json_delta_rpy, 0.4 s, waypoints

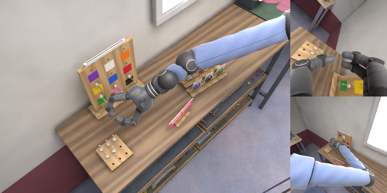R 764 26 205, 46 76 -47, 74 -4 67, 15, tips 0 -19 159, 15 18 160, -15 18 161. Base. Camera 340 300 1069, 37 -41 -83, -79 -61 -5

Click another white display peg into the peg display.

{"arm": {"position": {"x": -28.4, "y": 28.5, "z": -29.4}, "rotation": {"roll": 19.4, "pitch": 7.7, "yaw": -18.2}, "thumb": {"thumb_x": 0.0, "thumb_y": -0.2, "thumb_z": 0.1}, "index": {"index_x": 0.0, "index_y": 0.0, "index_z": -0.1}, "middle": {"middle_x": 0.0, "middle_y": 0.0, "middle_z": -0.1}}}
